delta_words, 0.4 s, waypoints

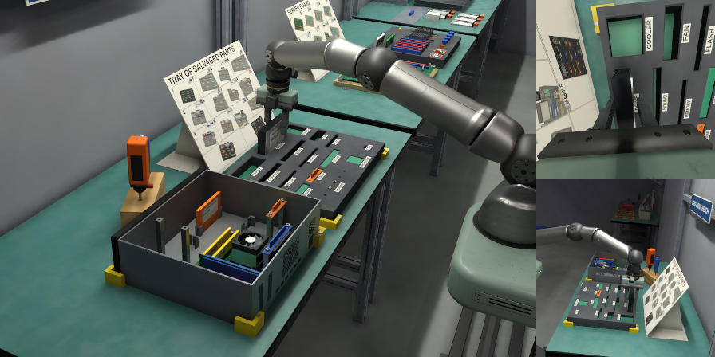R 46 714 1588, 0 100 0, 90 0 -44, 40. Base. Camera 800, 2 49 87, 100 -3 0

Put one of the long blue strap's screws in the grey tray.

R up 20 B500500500
